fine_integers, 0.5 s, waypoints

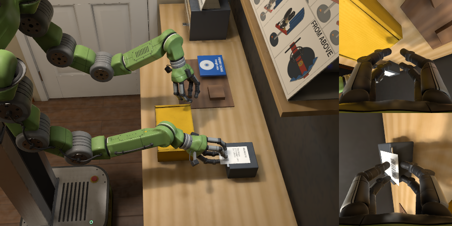R 743 -173 79, 86 -7 -50, -50 4 -87, 22, tips 18 -19 146, 18 19 147, -18 19 147, -18 -19 147. L 646 78 139, 30 -34 -89, 74 67 0, 18, tips 19 17 147, 18 -17 147, -18 -16 147, -18 17 147. Base. Camera 485 -934 1249, 5 64 -77, 100 -7 1
74340,-17289,7855,-15277,16561,-9582,2162,1846,-1873,14613,1842,1889,14712,-1842,1934,14688,-1842,-1933,14658,64595,7792,13938,10967,24687,-2663,1753,1851,1693,14682,1842,-1660,14669,-1842,-1647,14669,-1842,1669,14654,0,0,0

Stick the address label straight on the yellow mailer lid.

74346,-17349,7829,-15272,16562,-9581,1142,1846,-1405,14678,1842,1253,14664,-1842,1334,14688,-1842,-1407,14659,64545,7776,13966,10968,24684,-2665,1789,1850,1718,14690,1842,-1696,14680,-1842,-1682,14680,-1842,1704,14665,4,2,2
